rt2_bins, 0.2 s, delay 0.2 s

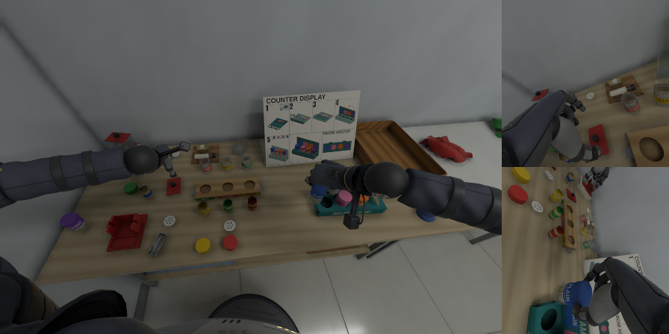R 487 -152 172, 35 -16 -92, 43 90 0, 27, tips 15 17 124, 15 73 126, 6 45 63, -10 42 56, -22 42 51. L 518 350 153, 17 -2 -98, -84 -52 -13, 47, tips 15 -4 124, 15 -89 125, 6 -43 74, -10 -40 66, -22 -39 59. Base. Camera 127 10 657, 64 10 -76, 15 -99 0

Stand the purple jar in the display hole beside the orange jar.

0 138 116 110 128 129 124 222 127 125 128 127 131 128 128 128 128 128 128 128 128 128 128 112 162 128 142 135 120 131 128 128 128 128 128 128 128 128 128 128 128 128 128 128 128 128 128 128
